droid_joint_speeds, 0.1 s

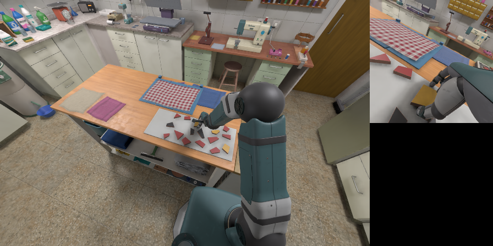R joints -28 38 117 -17 29, 544 286 24, 0 33 -94, 100 8 2, 34, tips 15 13 125, 15 81 126, 6 43 74. Torso joints 670. Base. Head 19 53. Camera 10 198 734, 57 20 -80, 33 -94 0

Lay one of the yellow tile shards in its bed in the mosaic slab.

[0.00, 0.00, 0.00, 0.00, 0.00, 0.71, 0.000, 0.000, 0.000, 0.000, -0.019, 0.000, 0.000, 0.000, 0.000, 0.000, 0.000, 0.000, 0.00, 0.00, 0.00]
